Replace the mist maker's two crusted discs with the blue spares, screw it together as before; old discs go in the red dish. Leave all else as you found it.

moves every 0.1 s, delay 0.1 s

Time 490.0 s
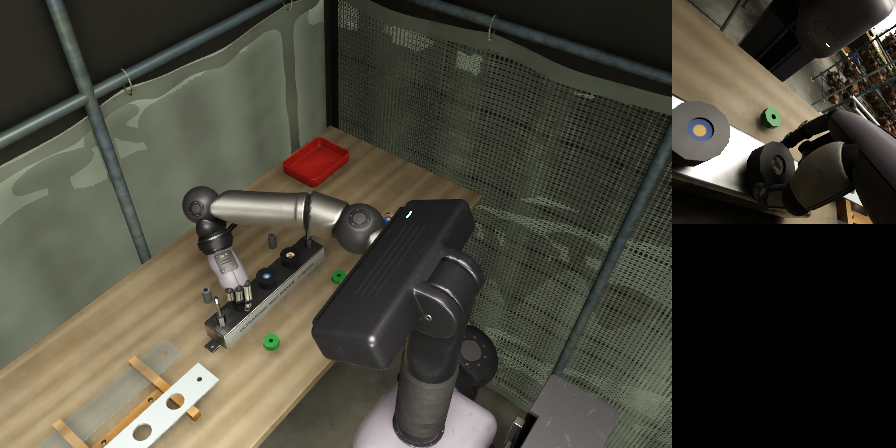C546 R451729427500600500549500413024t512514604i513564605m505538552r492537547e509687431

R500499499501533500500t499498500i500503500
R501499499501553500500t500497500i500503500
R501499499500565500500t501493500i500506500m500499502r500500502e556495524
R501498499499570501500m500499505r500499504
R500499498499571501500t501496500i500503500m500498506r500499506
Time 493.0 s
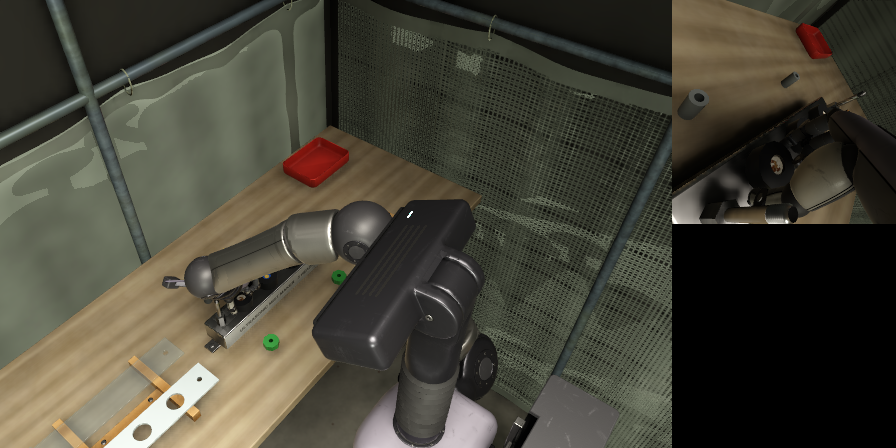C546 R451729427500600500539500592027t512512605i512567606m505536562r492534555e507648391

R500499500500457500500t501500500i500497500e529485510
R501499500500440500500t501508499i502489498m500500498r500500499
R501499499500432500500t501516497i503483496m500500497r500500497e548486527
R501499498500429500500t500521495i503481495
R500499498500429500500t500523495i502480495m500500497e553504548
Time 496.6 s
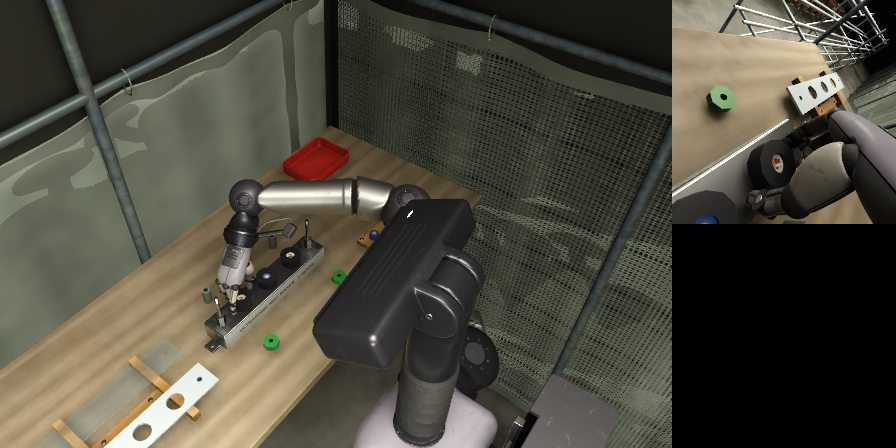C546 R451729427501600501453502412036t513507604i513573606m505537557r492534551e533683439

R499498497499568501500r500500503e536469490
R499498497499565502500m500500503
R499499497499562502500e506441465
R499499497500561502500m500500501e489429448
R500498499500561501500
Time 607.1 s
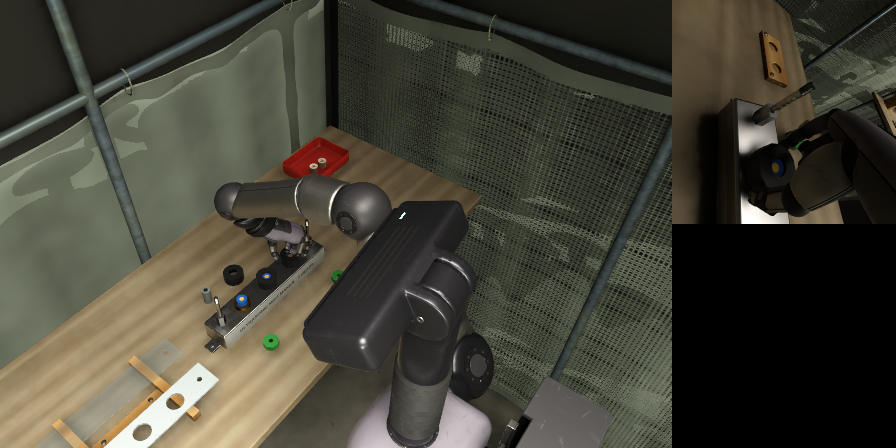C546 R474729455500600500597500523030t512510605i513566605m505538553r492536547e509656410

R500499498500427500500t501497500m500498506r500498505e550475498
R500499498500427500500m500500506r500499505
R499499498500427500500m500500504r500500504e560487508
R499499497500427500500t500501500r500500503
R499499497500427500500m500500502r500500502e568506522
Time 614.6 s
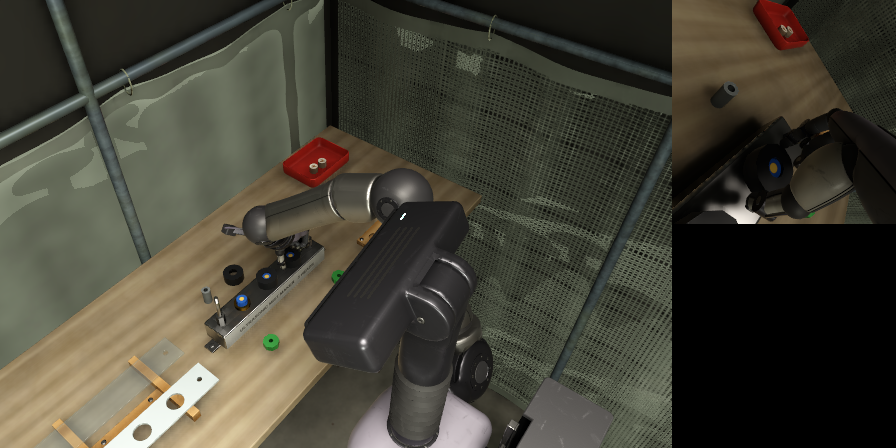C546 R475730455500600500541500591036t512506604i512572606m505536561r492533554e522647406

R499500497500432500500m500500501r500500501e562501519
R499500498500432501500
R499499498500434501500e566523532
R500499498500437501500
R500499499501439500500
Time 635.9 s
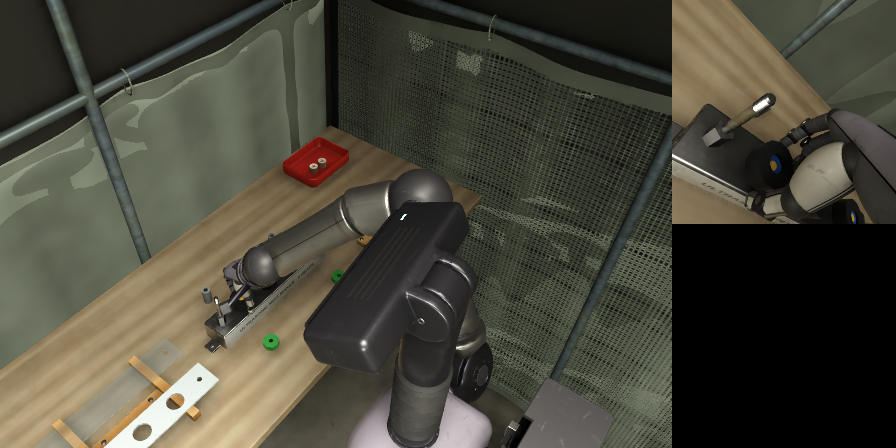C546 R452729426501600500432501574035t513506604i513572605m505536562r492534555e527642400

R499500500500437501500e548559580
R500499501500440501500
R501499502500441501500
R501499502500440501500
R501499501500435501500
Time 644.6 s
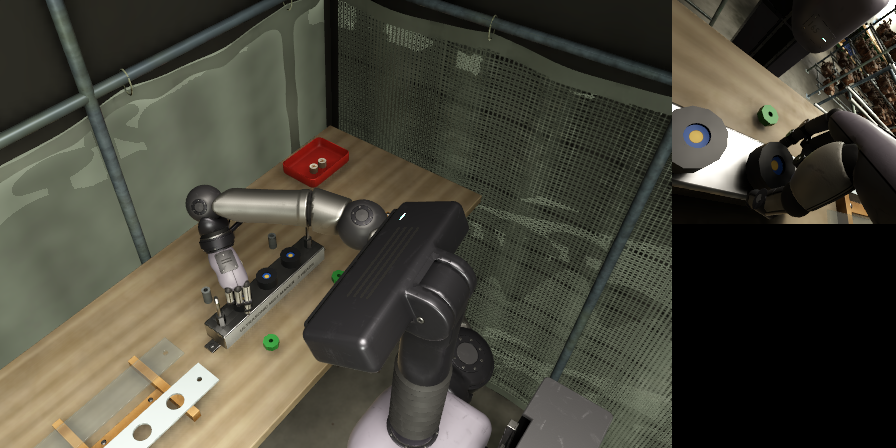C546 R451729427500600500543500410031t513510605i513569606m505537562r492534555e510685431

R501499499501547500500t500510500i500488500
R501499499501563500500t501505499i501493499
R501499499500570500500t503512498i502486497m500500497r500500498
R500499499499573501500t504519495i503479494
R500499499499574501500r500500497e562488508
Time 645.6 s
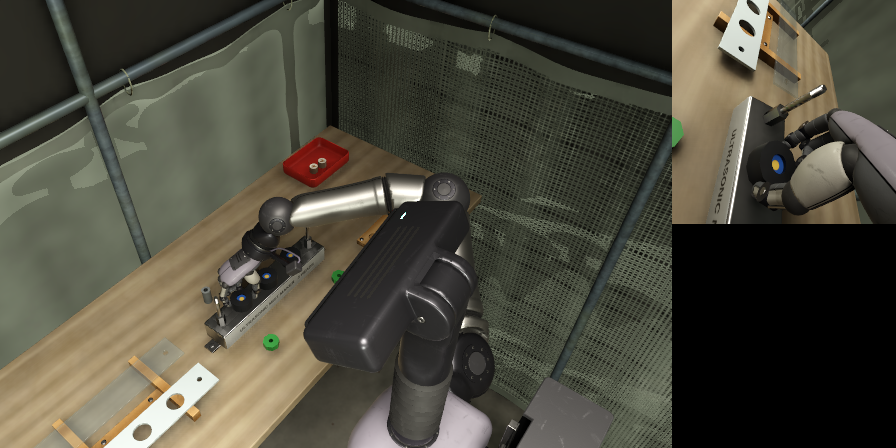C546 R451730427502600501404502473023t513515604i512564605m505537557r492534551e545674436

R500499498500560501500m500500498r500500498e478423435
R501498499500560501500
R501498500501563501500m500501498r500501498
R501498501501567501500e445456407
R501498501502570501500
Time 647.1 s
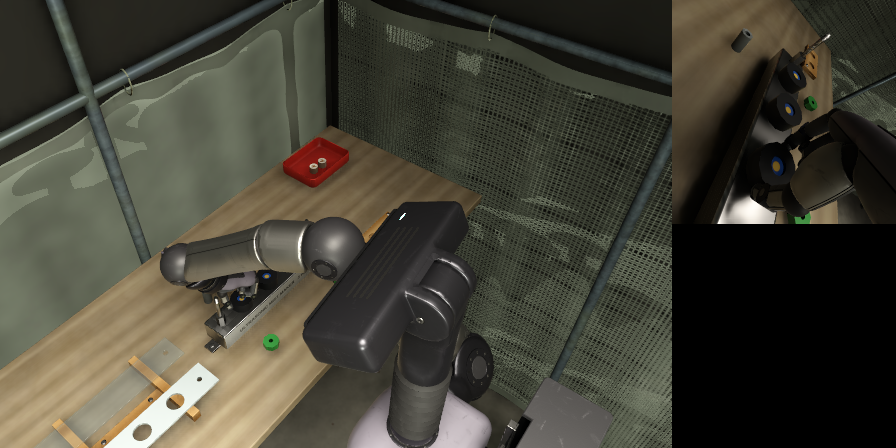C546 R451730427499600500588500547024t512514604i511563605m505538553r492536547e497655389

R500498499500527499500
hold
hold
hold
hold
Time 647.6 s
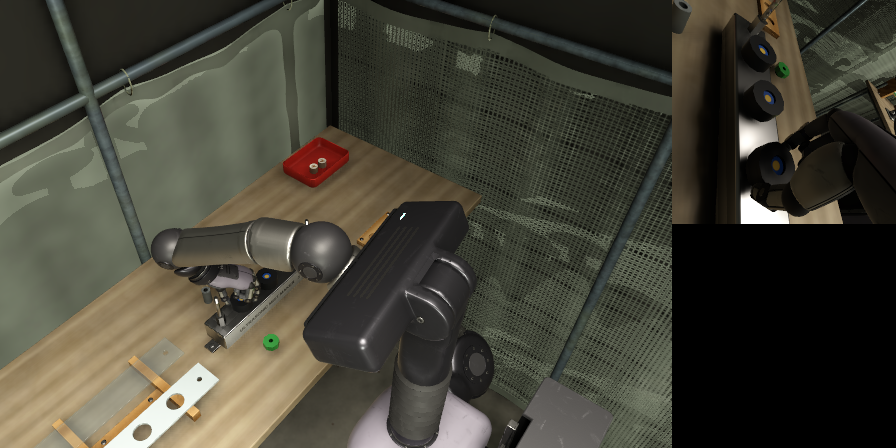C546 R451730427500600500599500516024t513514604i511563605m505538553r492537547e492661394

R500499499500499500500t501511498i502489498
R500499499500494500500t501500500i500499500
R500499499500477500500t500498500i500501500
R501499499500457500500t500497500i500502500
R501498499500442500500t499496500i500503500e524470483
R501498499500435500500t500493500i501507500m500499502r500499502
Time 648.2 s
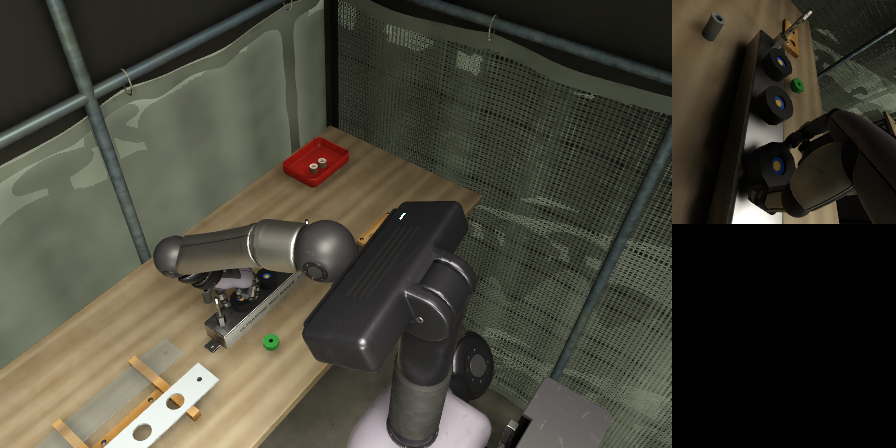C546 R451730427500600500590500543029t513511604i511567605m505538553r492537547e494658391

R500499499500432500500t500495500i501506500m500499506r500498505e537468492
R500499499500432500500t500497500m500498506r500498506
R500499498500432500500m500499506r500499505e544474506
R500499498500432500500m500500504r500499504
R500499498500432500500m500501503e547484522
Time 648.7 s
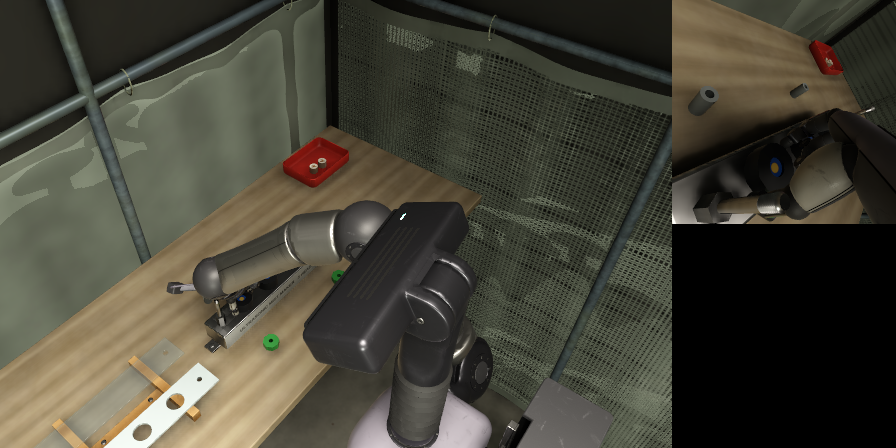C546 R451730427500600500516500599036t513506604i512573605m505536560r492534553e508646388

R500500498500432500500t500501500i500499500
R500500498500432500500e549499542
R500500498500433500500
R500499498500435500500
R500500499500438501500e550541575
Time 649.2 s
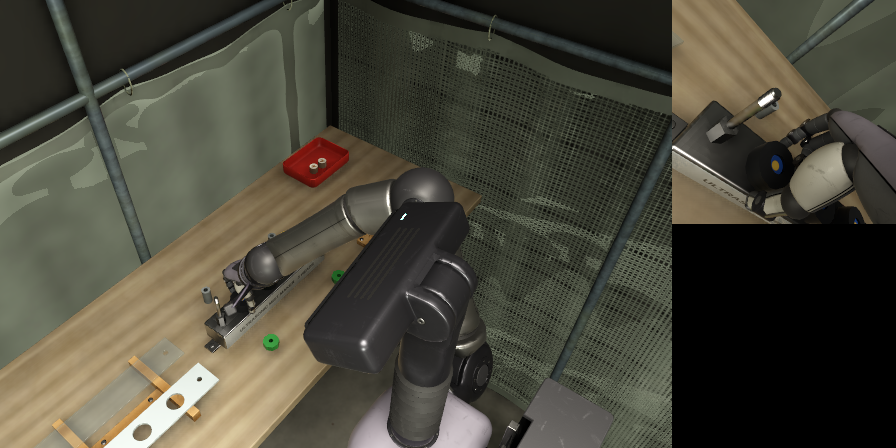C546 R451730426501600500428501570036t513506604i512572605m505537562r492534555e528642401

R499500499500440501500e547561580
R500500501500441501500
R501499502500440501500
R501499502501438501500
R501499501500436501500
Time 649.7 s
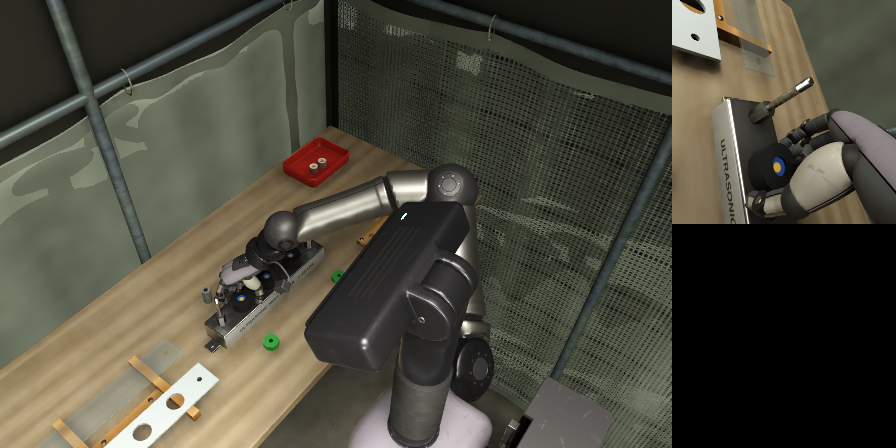C546 R451730426501600500400501492036t513506604i512572605m505537562r492534555e545665430

R500499500500434501500
R500499500500432501500
R499498498499431501500
R500498498499431501500e447518498
R500499498499431501500
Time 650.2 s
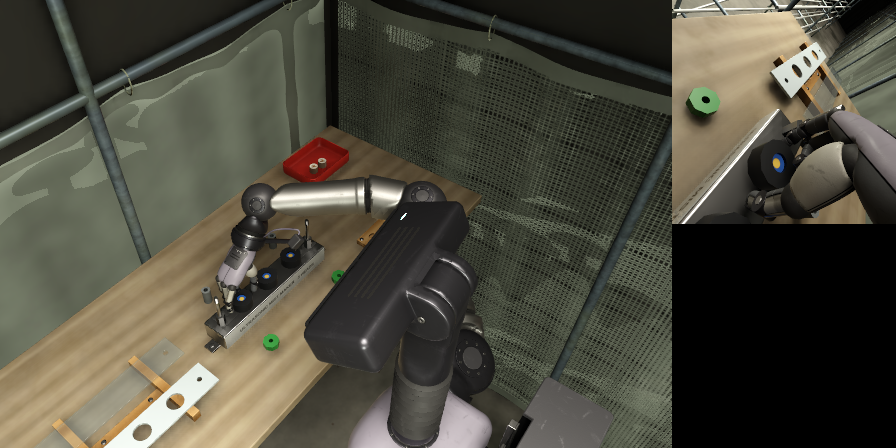C546 R452730427501600501447501415036t513506604i512572605m505537562r492534555e536681438

R500500498499431500500
R500500498500432500500
R500499498500440500500
R500498498500460500500
hold
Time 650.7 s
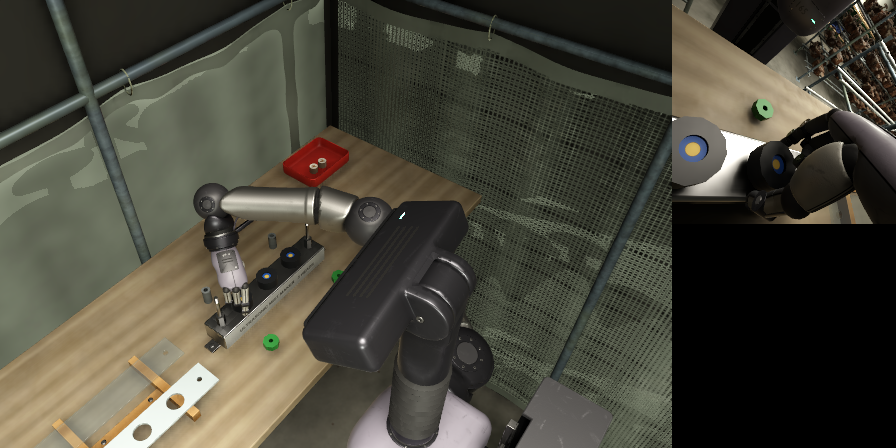C546 R451730427499600500537500407036t513506604i512572605m505537562r492534555e513685433

hold
hold
hold
Rt500503500i500498500
R500499499500505500500t500511500i500490500
R500499499500524500500t500512500i500489500
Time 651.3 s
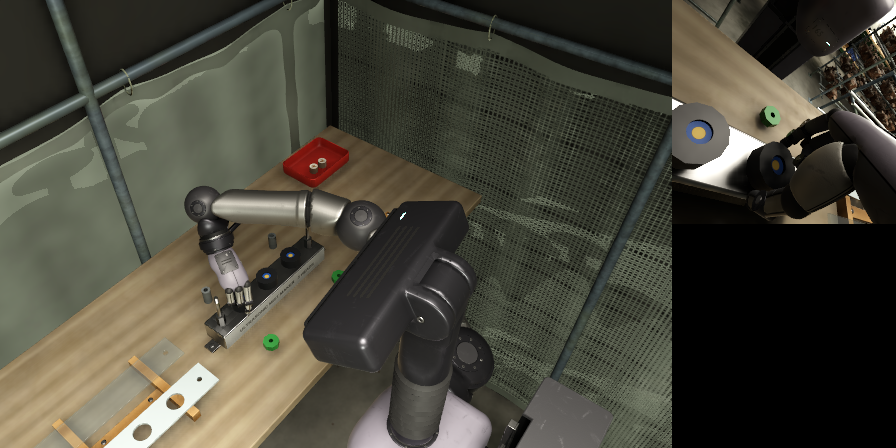C546 R451730427500600500546500411034t513508604i512571605m505537562r492534555e509686431

R501499499501545500500t500511500i500488500e535498517
R501499499501561500500t501503500i501495499
R501499499500568500500t501513498i502484497m500500498r500500498
R500499499499571500500t503524494i504474493m500500497
R501499499499571501500t504527492i504471491r500500497e561491510
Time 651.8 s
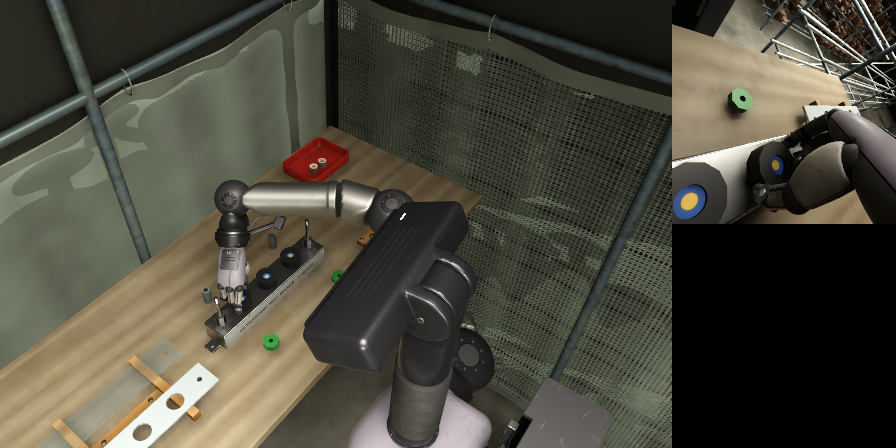C546 R451730427501600502479502402024t512514605i513565606m505537561r492534554e523684436

R501499499499571501500t504528492i503469490m500500497
R501499499500570501500r500500498
R500499498500568502500i503470490m500500497r500500498
R500499498500565502500r500500498
R500499498500562502500
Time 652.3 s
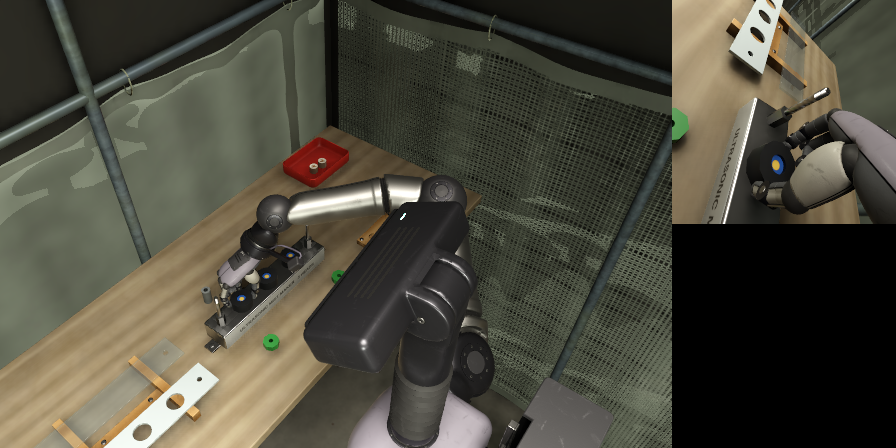C546 R451730427501600501407502464023t513515605i511564605m505537557r492534551e544677437

R500499498500560501500m500500498r500500498e487427446
R500499499500560501500
R501499500500562501500
R501499500501564501500t504528491m500501498r500501499e449447411
R501499501501567501500
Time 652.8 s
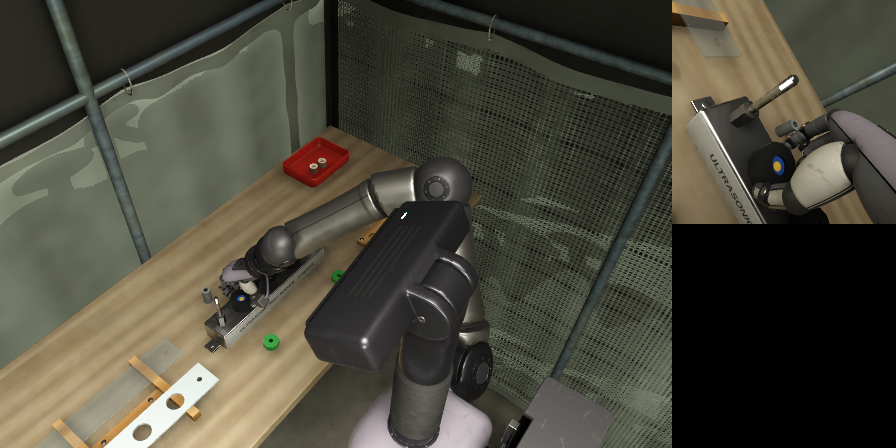C546 R451730426501600499412501547023t512515605i512564605m505537554r492534549e538649415

R501499500502569501500
R501499500502571500500r500501499e448498447
R500499499502571500500
R500499499501571500500e451516475
R500499499501569500500
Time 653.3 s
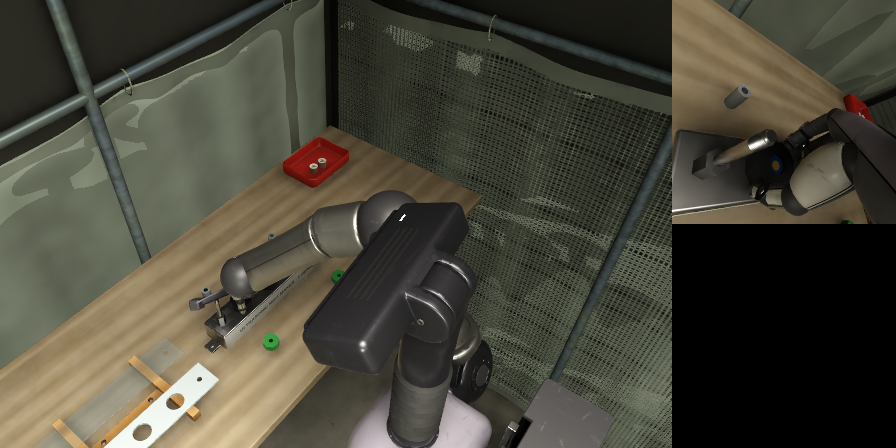C546 R451730427500600500490500600024t514514604i512563605m505538553r492535548e516642389

R500499498500561500500e461523496
R500499498500553500500e469523504
R500499499500547500500
R500499499501545500500
R500499499501544500500t501529492r499501499e478522509
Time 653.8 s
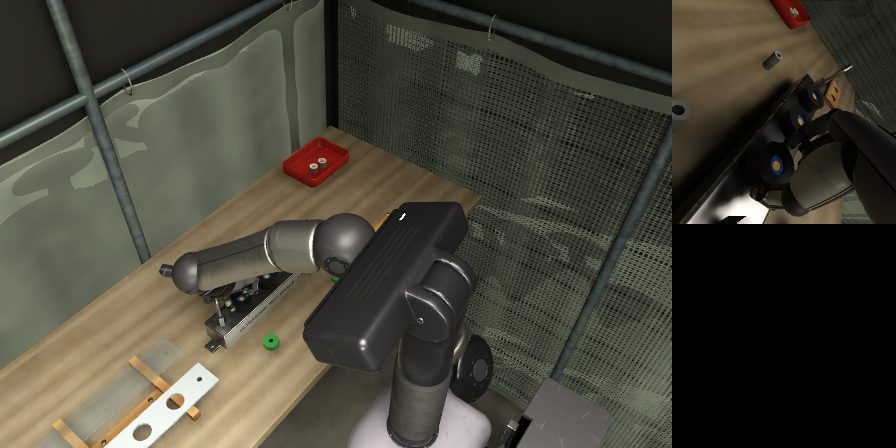C546 R451730427500600500566500575024t513514604i512563605m505538553r492535547e501651387

R500499499500543500500
R501499499500543500500
R501499498500540499500
R500499499500497500500t507529492e501499499
hold
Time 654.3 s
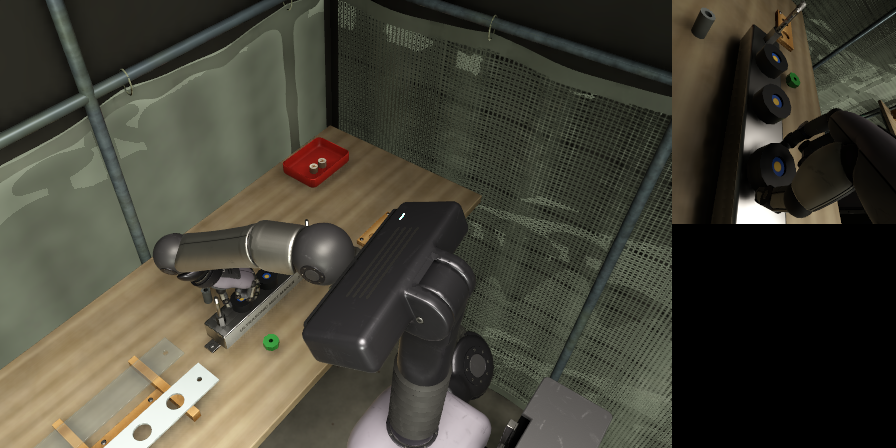C546 R451730427500600500597500526024t507514604i513563605m505538553r491536546e493659391

hold
R500499499
hold
Rt503526493i503476493
Rt501511498i501489498
Rt500499500i501500500
Rt500498500i501502500
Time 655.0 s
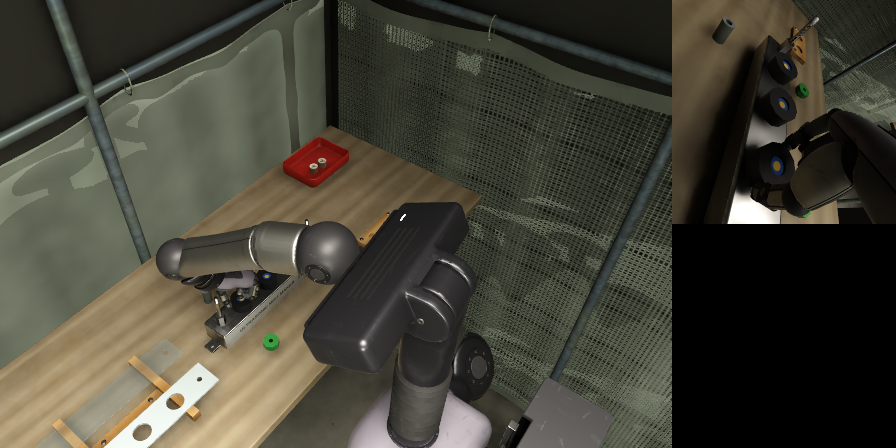C546 R451730427499600500590501543025t512514604i511564605m505538553r491536546e495657390

Rt500497500i500503500
Rt500496500i500503500
Rt500492500i500507500m500499503r500499503
Rt501495500i501505500m500500505r501498505
Rm500500505r501498506
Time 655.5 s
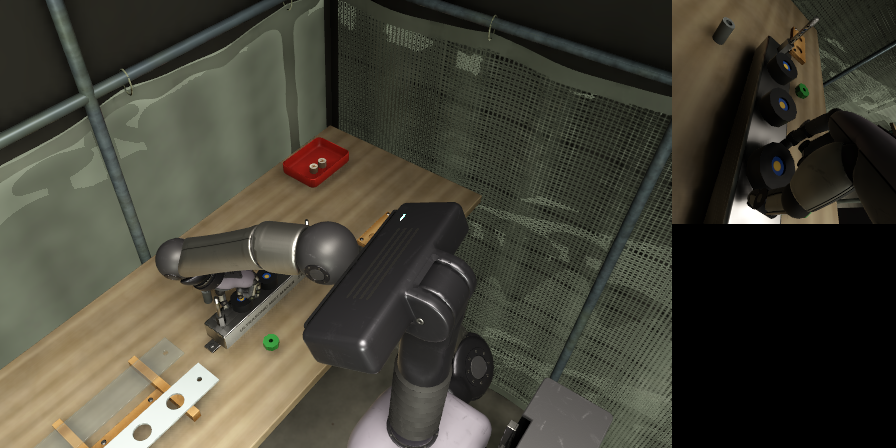C546 R451730427499600500591501542035t512507605i512571605m505537554r491536548e495657390

Rm500500505r501499505
Rt500501500m500499504r500499504
R501495499m500499504
R501489499
R500484499r500500501
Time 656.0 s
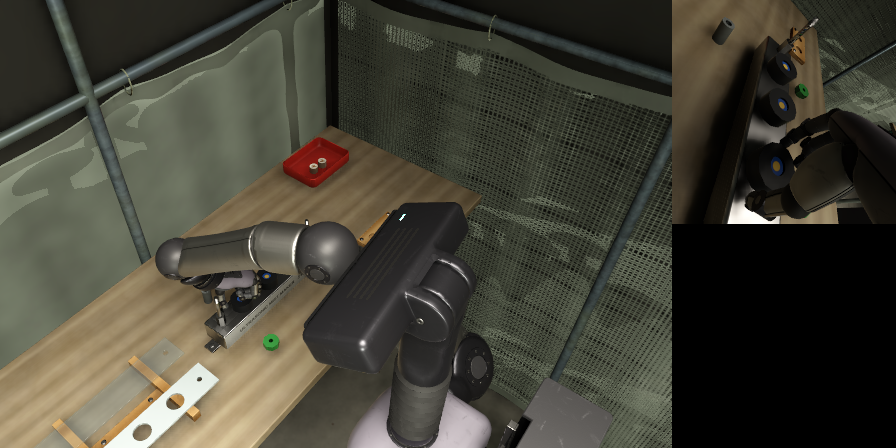C546 R451729427500600500591500542036t513506604i513572605m505536562r492533555e495657390

R500483499500500499500
R500487499
hold
R500496499
hold
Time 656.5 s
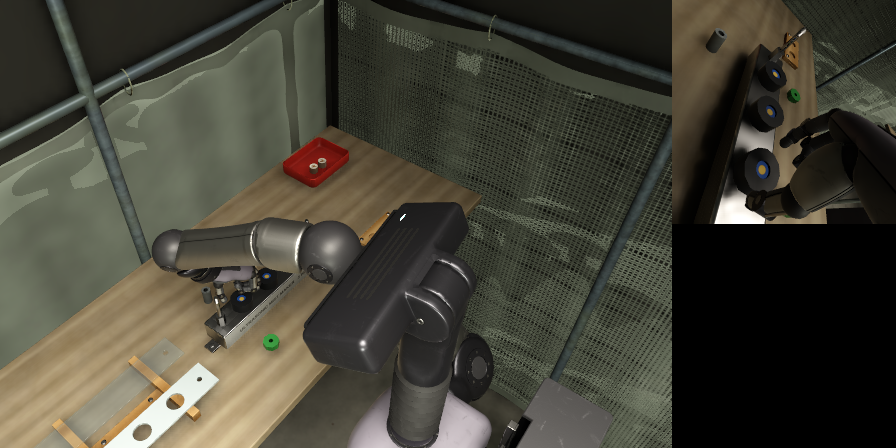C546 R451724427500600500591500542035t513507604i513572605m505536562r492533555e496656389

hold
hold
R500498499
R500493499e501492501
R501484499e501483501
R501474500e501475501
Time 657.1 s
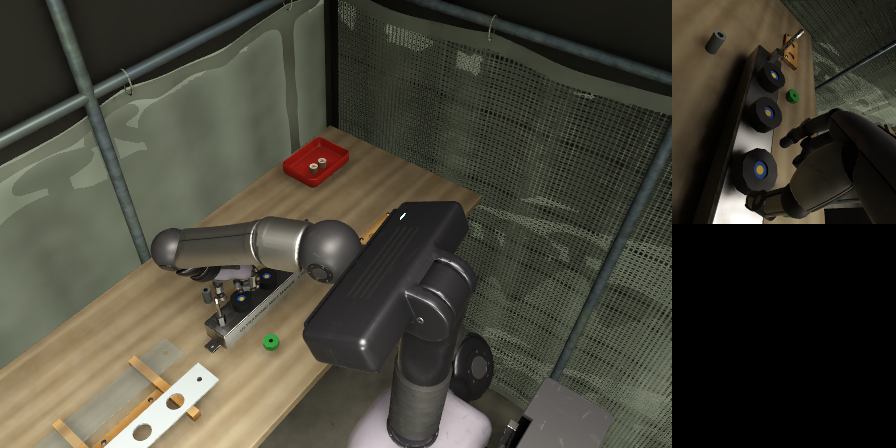C546 R451723427500600500591500542035t513507604i513572605m505536562r492533555e496656389

R501468499e501471500
R500465499e501470499
R500468499e501471500
R500474499e500473500
R500483500e499479501
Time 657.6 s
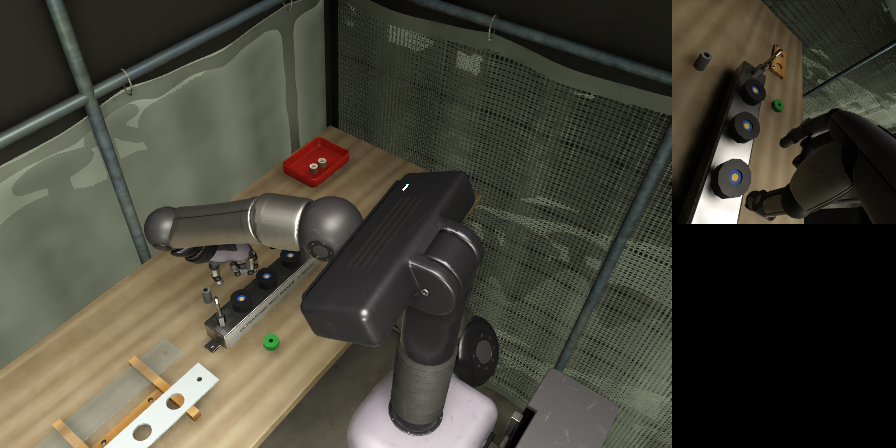C546 R451710427500600500591500542035t513507604i513572605m505536562r492533555e496645389

hold
hold
R500499499
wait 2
R499494490501495501500
R497491479501488501500e509489492
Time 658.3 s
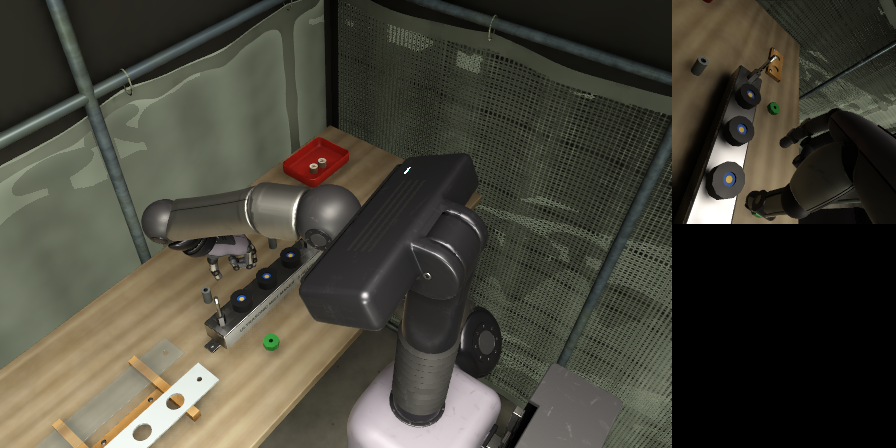C546 R451708427500600500591500542035t513507604i513572605m505536562r492533555e496639389

R493497460500472501500e515484489
R488507443500457500500e517483489
R484518432500446500500e515486491
R480524427500440500500e509491492
R475527428500438500500e501499497
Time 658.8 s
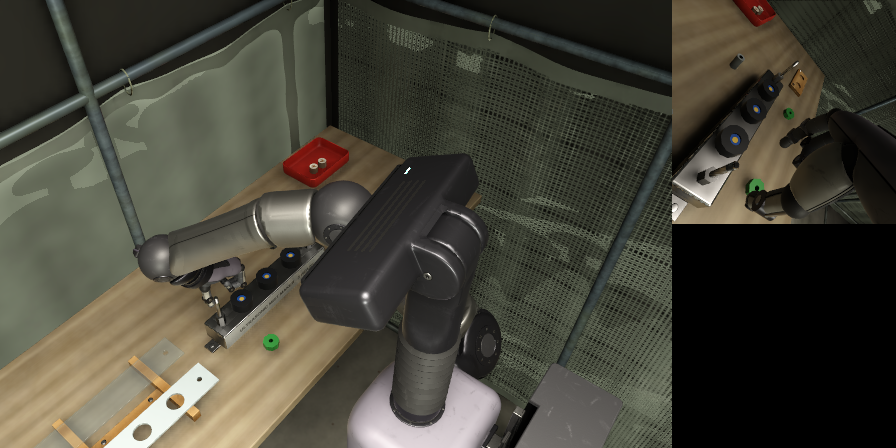C546 R448709411500600501566500575035t513507604i513572605m505536562r492533555e501634385

R469528430500437500500e493504494
R462530434500437500500e486510494
R457531437500437500500e480517500
R453531441499438500500e477522503
R451530446499441500500e474527508
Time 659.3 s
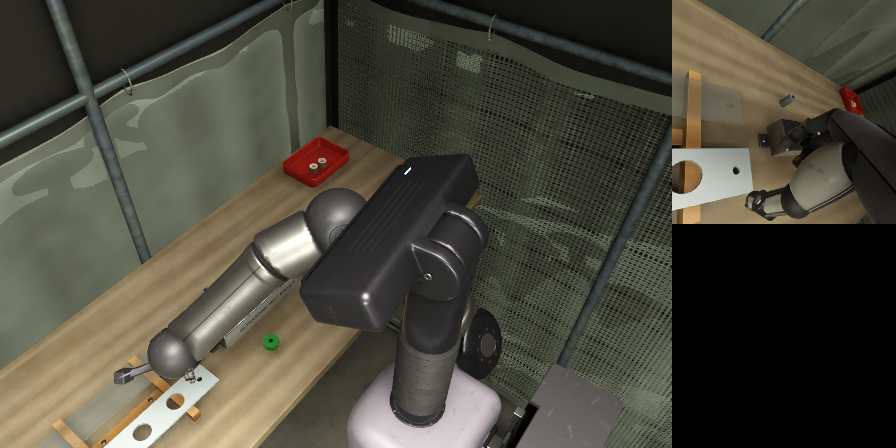C546 R434721383500600501483499598035t513507604i513572605m505536562r492533555e498636383

R455526455499450500500e475530510
R462521465500462500500e478528508
R473515476500477501500e483523505
R482509485500489501500e487518503
R490505492
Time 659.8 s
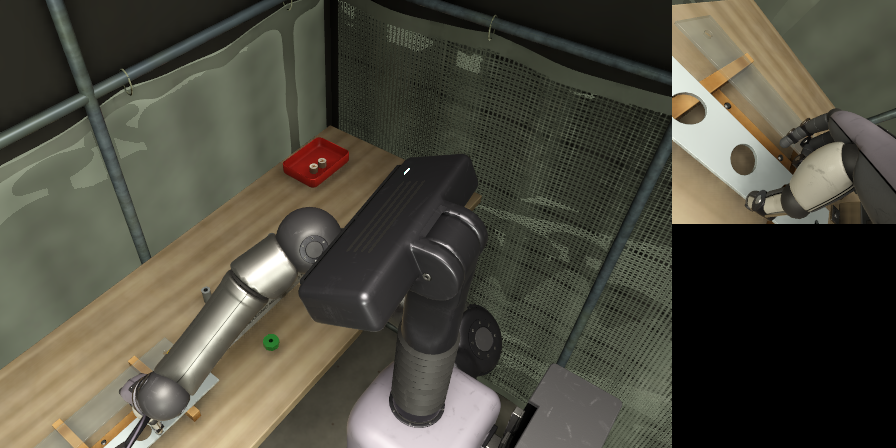C546 R417731365500600501426500567035t513507604i513572605m505536562r492533555e488647385

hold
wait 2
R501500500500500500500
hold
Rt500499500i500501500m500500501
Rt500496501i501505501m499501510
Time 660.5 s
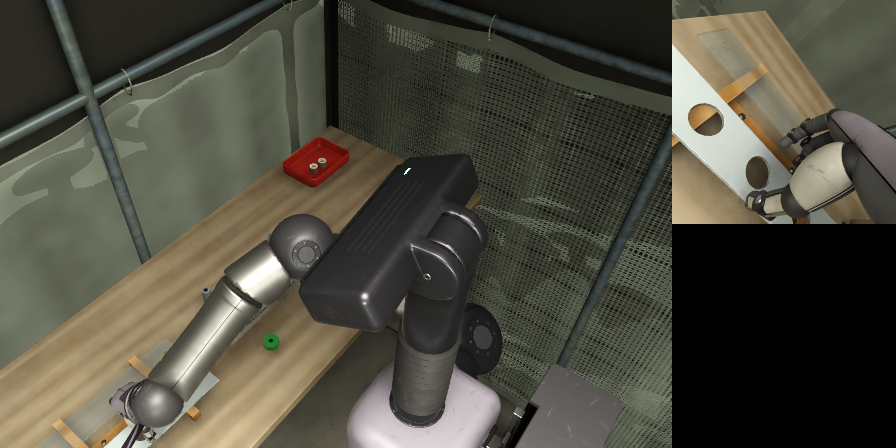C546 R414732363500600501423499564035t513507604i513572605m505536562r492533555e486650386

Rt500490500i504511500m499510527
Rt500486499i505514499m499535539
Rt500487498i506512498m501547531
Rm501542516
Rm501525503
